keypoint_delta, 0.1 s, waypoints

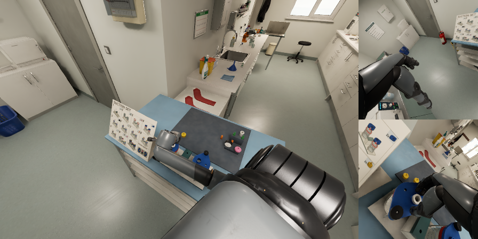R -39 656 443, 2 100 -2, 30 1 96, 44, tips 16 16 124, 26 77 124, 6 77 125, -13 40 66. L -577 224 -126, 0 100 0, 62 0 -79, 96, tips 17 13 122, 29 -106 123, 6 -107 125, -18 -107 121. Base. Head -38 45. Camera 825, 0 71 71, 100 0 0

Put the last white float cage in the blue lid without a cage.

R506481503499500495501500504t500500500i500500501m500500500r500500500 L500500500 B500500500 E505500
